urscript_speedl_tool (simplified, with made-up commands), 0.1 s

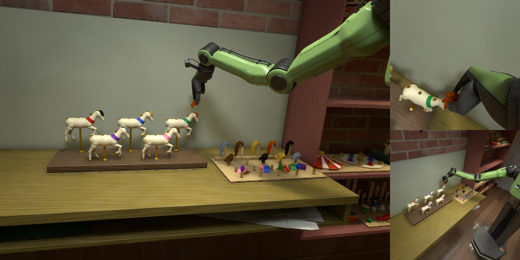R 16 166 1151, 0 100 6, -21 -6 98, 12, tips 15 27 124, 15 64 125, 6 45 62, -10 43 56. Base. Camera 412, 2 25 97, 100 -7 0

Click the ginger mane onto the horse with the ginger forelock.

speedl(in_tool([0.007, 0.005, 0.007, 0.00, 0.00, 0.00]), a=5)
rq_move(253)
set_thumb([0.000, 0.000, 0.000])
set_index([0.000, 0.000, 0.000])
set_middle([0.000, 0.000, 0.000])
set_ring([0.000, 0.000, 0.000])
set_base([0.066, 0.000, 0.01])
